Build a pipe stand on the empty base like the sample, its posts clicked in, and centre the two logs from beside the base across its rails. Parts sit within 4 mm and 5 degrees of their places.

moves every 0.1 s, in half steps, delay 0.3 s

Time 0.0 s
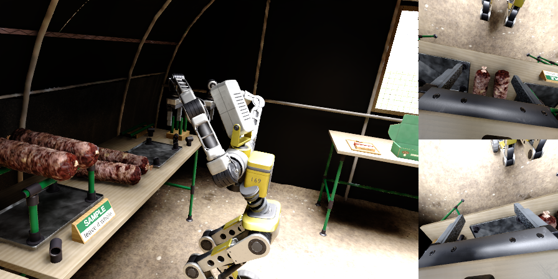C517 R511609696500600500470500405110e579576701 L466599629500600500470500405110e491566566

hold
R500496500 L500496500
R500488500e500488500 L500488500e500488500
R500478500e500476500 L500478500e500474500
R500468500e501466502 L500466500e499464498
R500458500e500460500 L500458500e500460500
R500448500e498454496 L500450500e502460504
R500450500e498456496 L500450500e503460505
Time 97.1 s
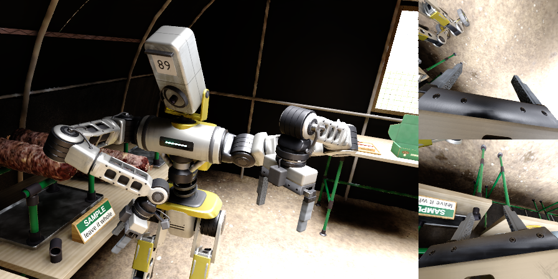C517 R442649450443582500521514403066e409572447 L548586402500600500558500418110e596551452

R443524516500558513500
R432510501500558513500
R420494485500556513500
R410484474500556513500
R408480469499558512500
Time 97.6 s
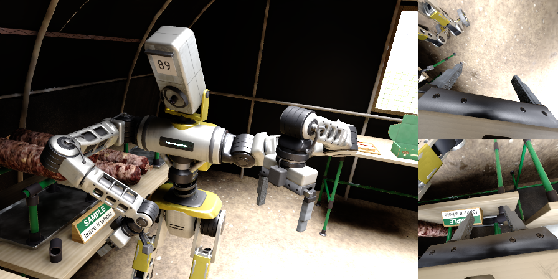C517 R433659458442575532464512407066e403580449 L548586402500600500558500418110e596551452

R412480469501556511500
R419482470501550511500
R431486475499544512500
R451498490500528509500
R471508505500514504500
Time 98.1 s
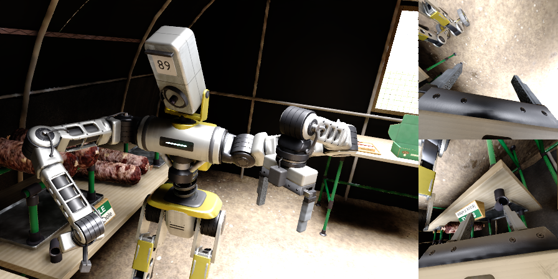C517 R409655451460569560420505441066e386578459 L548586402500600500558500418110e596551452

R487512510
R495510509
R498506505
hold
hold
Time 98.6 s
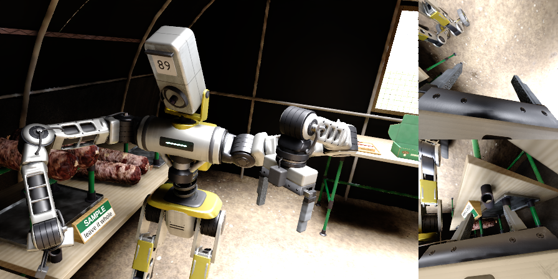C517 R397655450472567569407500462066e381579463 L548586402500600500558500418110e596551452

hold
R495512513500500500497
R489526528500500500494
R484536536
R484538541500500500497
R483540544
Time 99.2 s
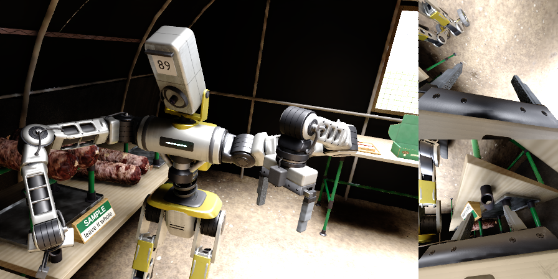C517 R396657451471567568408500461063e380579464 L548586402500600500558500418110e596551452

R480540543
R484534536
R489526528e485522520
R494514516
R498506505500500500497
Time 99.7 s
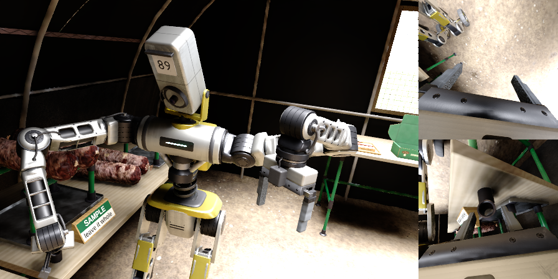C517 R391667462471567568408500462057e375584469 L548586402500600500558500418110e596551452

hold
R500500500500500500472
hold
hold
hold
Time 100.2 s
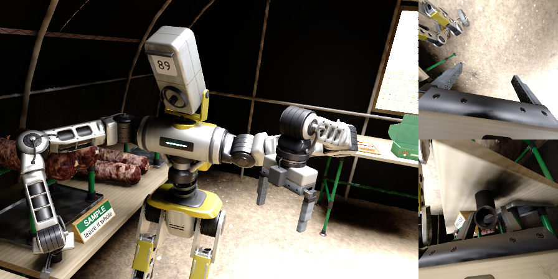C517 R390671466471567568408500462054e373587472 L548586402500600500558500418110e596551452

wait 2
R501480497500504500500
R505460496500512500500
R512454492500532500500
R516456488502550499500
R517454481502560499500
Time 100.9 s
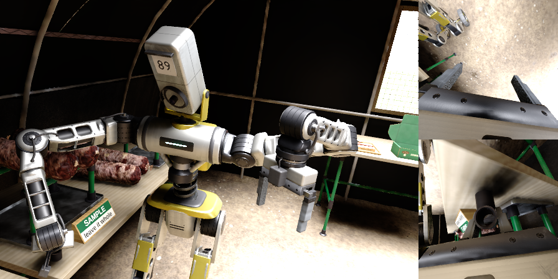C517 R390668466473567569407500464034e372586472 L548586402500600500558500418110e596551452

R518450478500562500500
R517446474500560500500
R515444471500560500500
R515442466500560500500
R513440463500560500500
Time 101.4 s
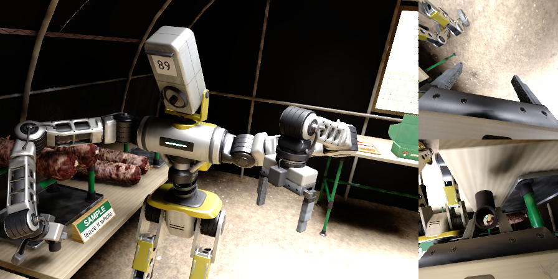C517 R395655461510567573401500513034e368581478 L548586402500600500558500418110e596551452

R510438460500560500500e487474528
R508436456500562500500
R505436455502562499500
R502436453502560499500
R501434451500560500500
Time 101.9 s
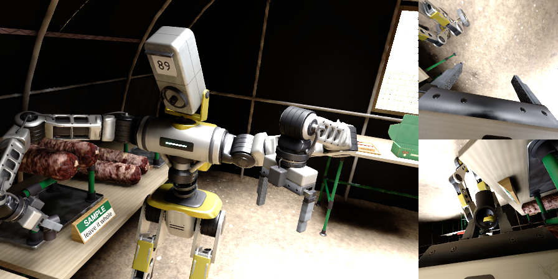C517 R398638451549567556425500566034e363576486 L548586402500600500558500419110e596551452

R500434449500560500500
R497432448500560500500
R494430445500560500500
R492426442500560500500
R489424441500560500500
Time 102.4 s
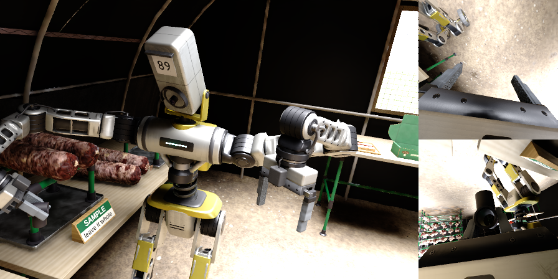C517 R398620438571567520474499596034e360571497 L548586402500600500558500418110e596551452

R488426442500560500500
R487428444500556500500e501476520
R488440452500546500500e502476514
R492454464500534500500
R495476480499520498500
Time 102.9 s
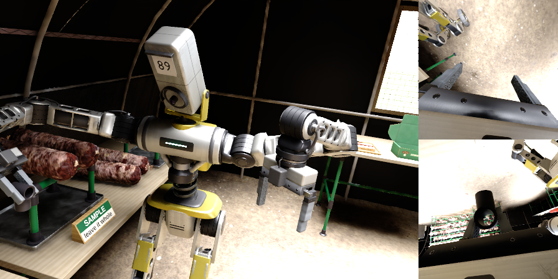C517 R396599422571567478530500595034e358567505 L548586402500600500558500418110e596551452

hold
hold
hold
hold
hold
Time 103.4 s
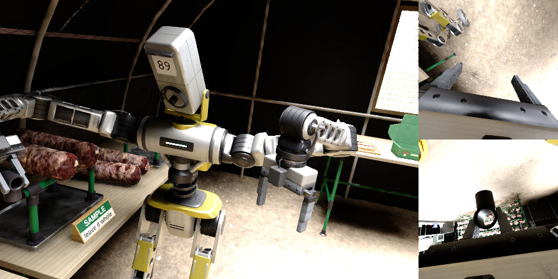C517 R394591415564567463550500586034e359563507 L548586402500600500558500418110e596551452

B496500500
B487500500
B475500499
B462500498
B451500498
B444500498
B440500498
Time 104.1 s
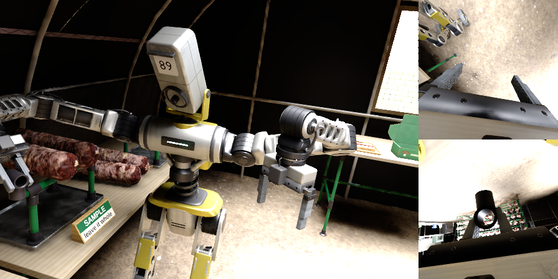C517 R395591420565567463550499587034e360563513 L549586407500600500558500418110e597551457

B439500498
B441500498
B446500498
R499500498 B454500499
B465500499
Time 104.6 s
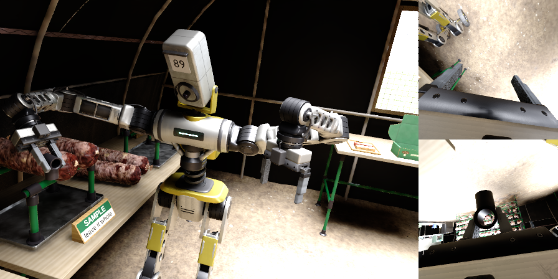C517 R403591451564567462551500586034e368563543 L556586437500600500557500418110e605551486

B477500499
B490500499
B496500500
B492500500
B484500500
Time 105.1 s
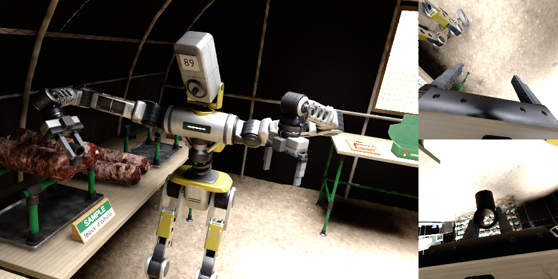C517 R408591474564567462552500586034e374563567 L562586459500600500557500418110e610551508

B475500500
B467500500
B461500500
B455500500
B450500500
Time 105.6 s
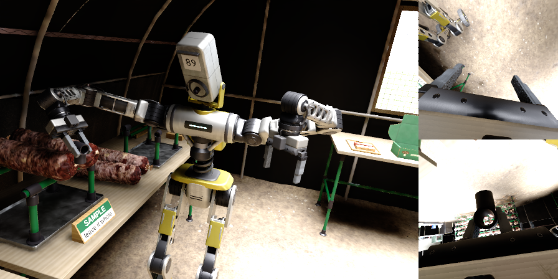C517 R410591480564567462551500586034e376563573 L563586465500600500557500418110e612551514

B445500500
B440500500
B437500500
B434500500
B432500500
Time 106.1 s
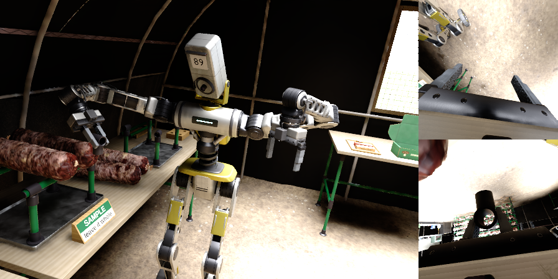C517 R417591505564567462551500586034e383563598 L570586490500600500557500418110e619551539

B430500500
B430500500
B430500500
B432500500
B434500500
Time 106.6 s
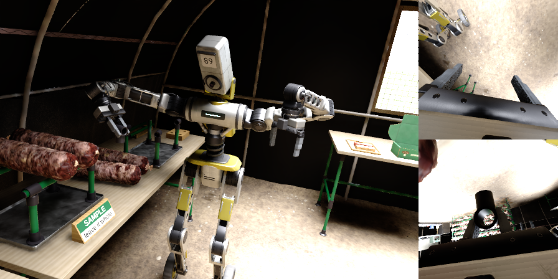C517 R427591541564567462551500586034e393563634 L580586526500600500557500418110e629551575

B436500500
B439500500
B444500500
B449500500
B455500500
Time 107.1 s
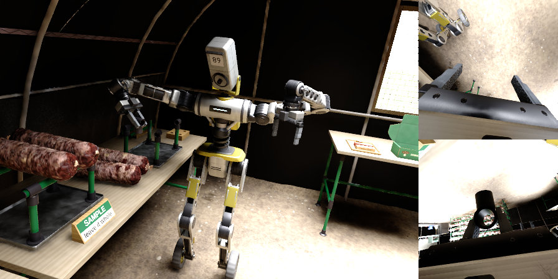C517 R437591577564567462551500586034e403563670 L590586562500600500557500418110e639551611

B461500500
B467500500
B474500500
B481500500
B489500500
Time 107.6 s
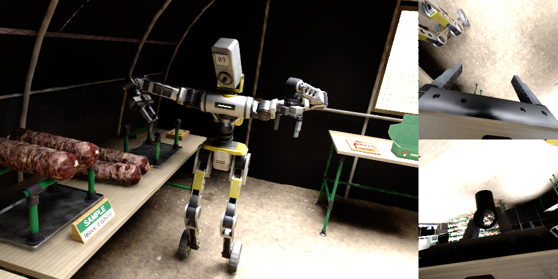C517 R444591604564567462552500586034e410563696 L598586589500600500557500418110e646551637

hold
B500500495
B500500488
B500500480
R499498503 B500500472
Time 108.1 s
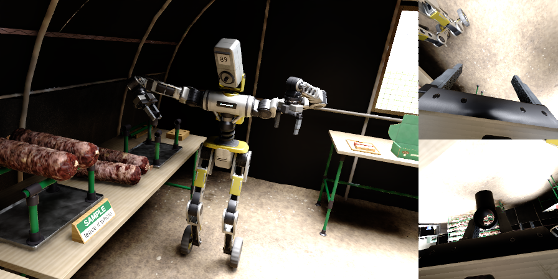C517 R447591613564567462552500586034e412563705 L600586597500600500557500418110e649551646

R498500501 L497500499 B500500465
B500500458
B499500451
B499500445
R499500503 L500500500 B500500439
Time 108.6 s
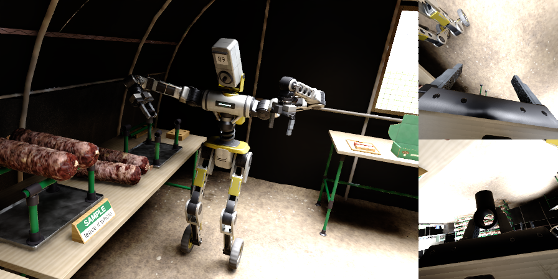C517 R438591621560567456559500581034e412563716 L590586592500600500549500413110e643551637

B500500434
B500500430
B500500426
L498500501 B500500423
B500500421
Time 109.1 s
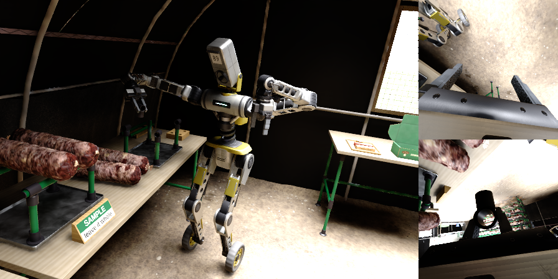C517 R420591646549567444575500566034e416564745 L562586585500600500529500404110e624551617

B500500420
B500500419
B500500419
B500500419
B500500421
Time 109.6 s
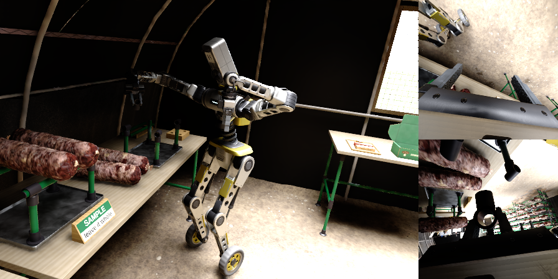C517 R406591685531567432591500541034e432564780 L523586584500600500500500400110e591551597

B500500424
B500500427
B500500430
B500500435
B500500440
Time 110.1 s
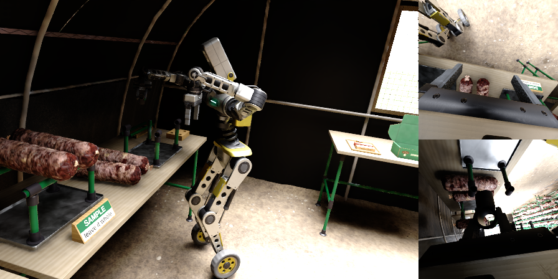C517 R405591728509567426599500511034e458564811 L485586596500600500469500405110e554551587

L502500499 B500500446
B500500452
B500500459
R499500498 B500500466
L501500497 B500500474
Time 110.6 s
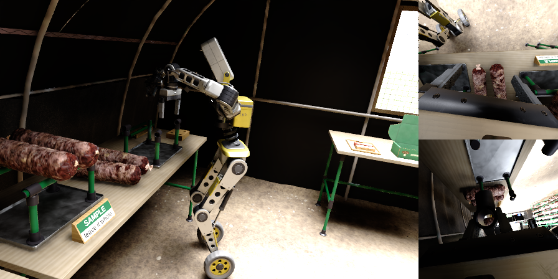C517 R412591760490567426599500487034e484564828 L459586613500600500447500415110e523551588

B500500482
B500500489
R499500498 B502500496
B512500500
L499500498 B525500501
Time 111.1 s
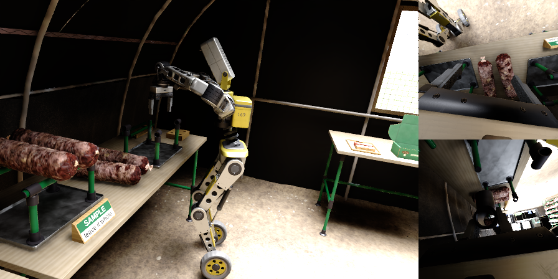C517 R419591775481567428597500475034e498563834 L448586624500600500437500422110e508551591

B533500500
R496502500 B528500499
B513500500
R506496499501500502500
hold
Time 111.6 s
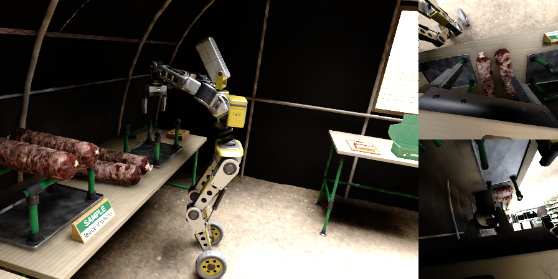C517 R410591776481567428597500474034e490563834 L438586624500600500437500423110e499551591

hold
hold
hold
hold
R503518488
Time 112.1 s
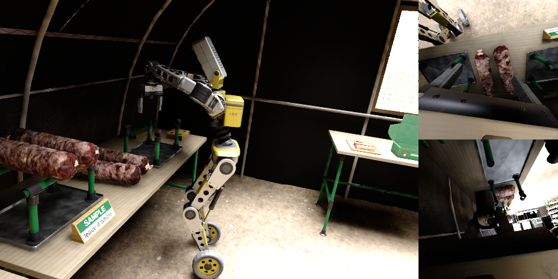C517 R407591776481567428597500474034e487563834 L435586624500600500437500423110e495551591

R508540474
R511562462
R513576452
R513580449500502500500
R511576453
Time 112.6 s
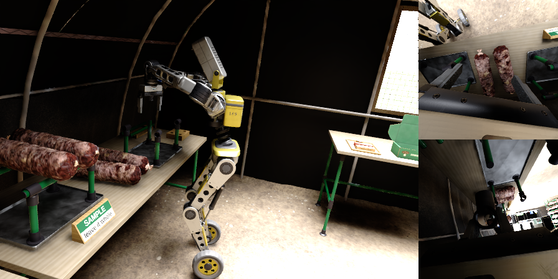C517 R408595773481567428597500474034e487564835 L435586624500600500437500423110e495551591

R509562463
R506546475
R504528489
R501516497
R500508500
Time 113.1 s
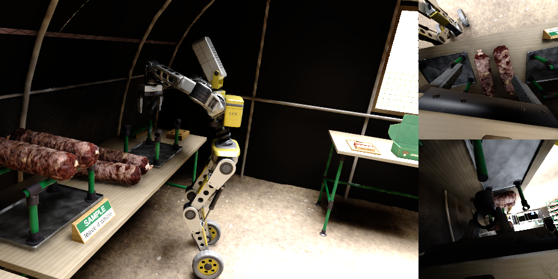C517 R411616760480567428596500474034e484569834 L435586624500600500437500423110e495551591

hold
hold
R501512502
R500524504
R500526504502502499500
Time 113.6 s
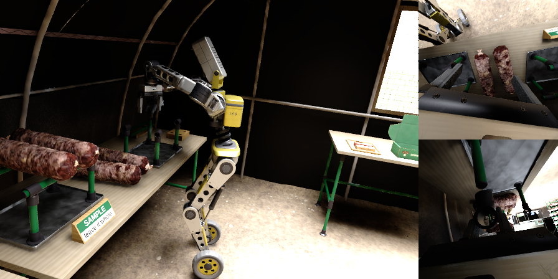C517 R411620759480567428596500474034e483570834 L435586624500600500437500423110e495551591

R501524502
R502524499501500502500
R500524500
R499526498
R499526498e491500495
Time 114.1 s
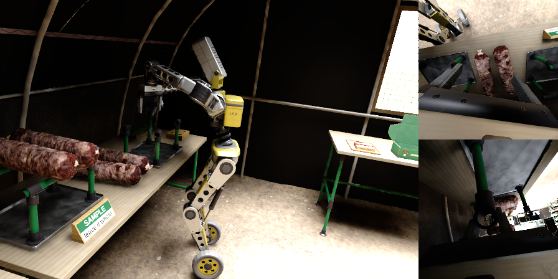C517 R411625760480568429596500473034e483572834 L435586624500600500437500423110e495551591

R499520498
R499512498
R500508500
hold
hold
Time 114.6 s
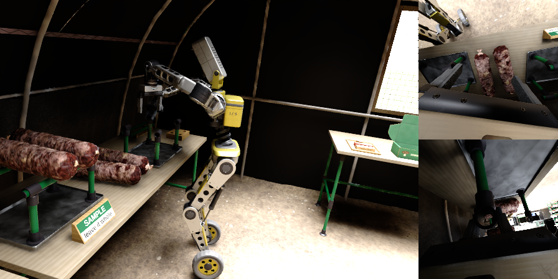C517 R411632759480567429596501473034e481573833 L435586624500600500437500423110e495551591

R500502500500500500526
hold
hold
hold
R502490510
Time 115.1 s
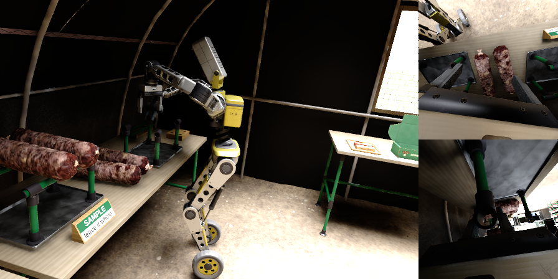C517 R411633759480567429596501473052e481573833 L435586624500600500437500423110e495551591

R508476525
R511460541
R516446557
R511454570504500498500
R500478575513502498500
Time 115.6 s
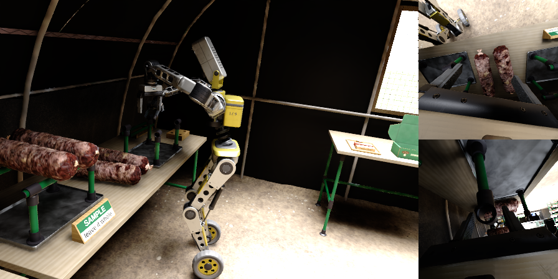C517 R412630763480567429596501473060e484573834 L435586624500600500437500423110e495551591

R487510579523502498497
R473536584534502497500
R465554585539504499497
R462560587541506498500
R461560585541504498500
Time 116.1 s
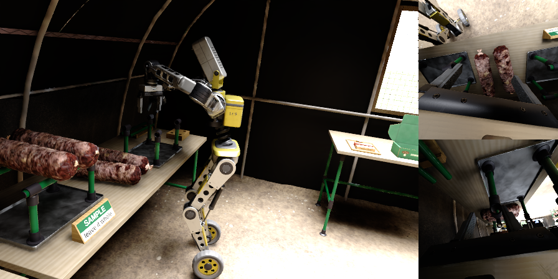C517 R412624783479576438596503472057e492572838 L435586624500600500437500423110e495551591

R462560582539504499500
R461562581539504499500
R459564577539504499500
R458564575539506499500e451516472
R461562572539506499500e450524470
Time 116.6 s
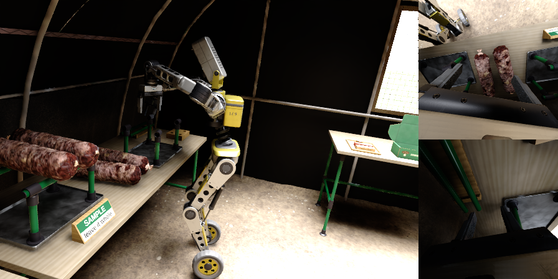C517 R401640807479594472595513471054e483571834 L435586624500600500437500423110e495551591

R468556558530504499500
R478548533518502500500
R486536513509500500500
R493522503
R497512499
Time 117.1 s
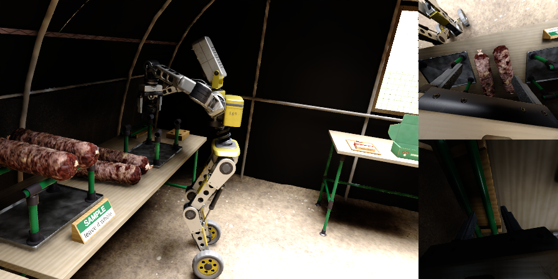C517 R391657825480598504594520473054e470575826 L435586624500600500437500423110e495551591

hold
R500502500
hold
R500500500
R498508501500500500497
R496522500
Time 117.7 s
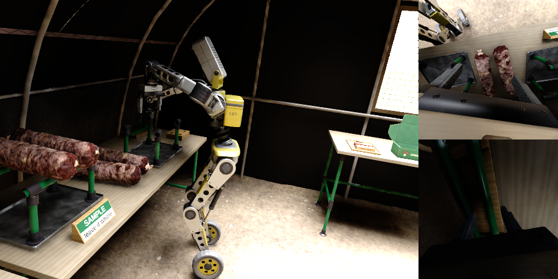C517 R390661826480598506594521474054e467578824 L435586624500600500437500423110e495551591

R494536501500500500494
R490544502
R491544504500500500497
R492536502
R496524500
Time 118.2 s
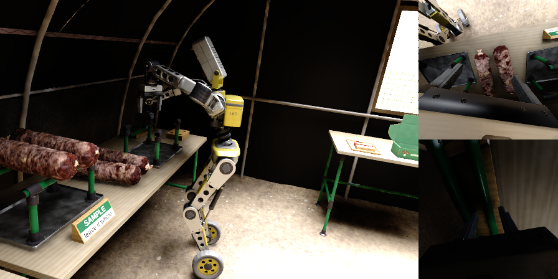C517 R389667826480598506594521474046e465581822 L435586624500600500437500423110e495551591

R498510501
hold
hold
R499500498500500500472
hold
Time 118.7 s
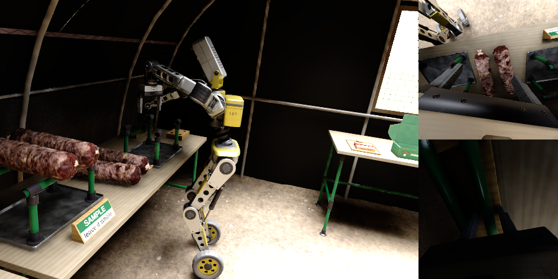C517 R388674827480598506594521474043e462587818 L435586624500600500437500423110e495551591

hold
hold
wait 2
R500474500
R500444500
R504416498
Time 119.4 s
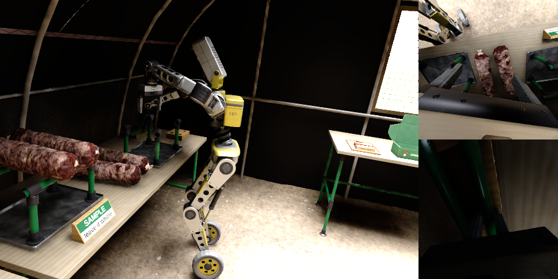C517 R387674826480598506594521474024e462587818 L435586624500600500437500423110e495551591

R506400495
R509392491
R513392485
R517394476e530450517
R523398469499502498500e528454513
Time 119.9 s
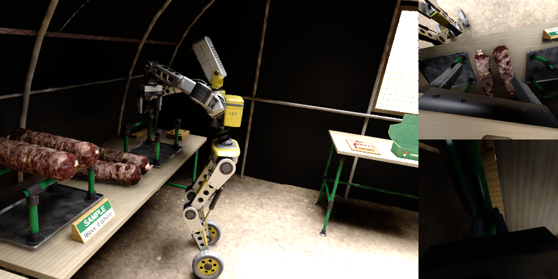C517 R388654826480598506594521474024e466577823 L435586624500600500437500423110e495551591

R536406459497502493500e527458509
R546416447495504489500
R555432434495506485500
R564446425493506481500
R570464418493506481500
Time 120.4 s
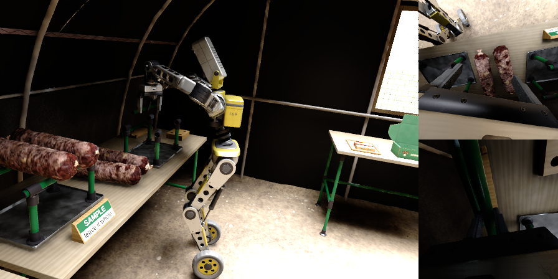C517 R396627817483598505594518472024e475564828 L435586624500600500437500423110e495551591

R572480415491506482500
R572492410491506482500
R571500407493506481500e494486492
R564506403492508479500e483482484
R558510399491508477500
